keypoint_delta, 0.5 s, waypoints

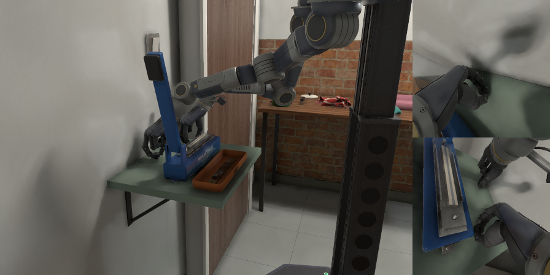R -61 452 1324, 0 100 0, -88 0 -47, 20, tips 16 30 123, 24 63 125, 7 65 125, -10 40 64, -21 39 57. L -184 450 1192, 0 100 0, 88 0 47, 20, tips 15 -31 124, 23 -66 125, 6 -66 125, -10 -40 64, -21 -40 57. Base. Camera 477, 0 31 95, 100 1 0

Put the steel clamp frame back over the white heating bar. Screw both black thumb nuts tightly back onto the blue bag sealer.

R503422498487499492514499505t502515495i499493498m500492497r500501494l500500496 L506415495486500493513500505t501484495i499510497m500507497r500500495l500500497 B500500500
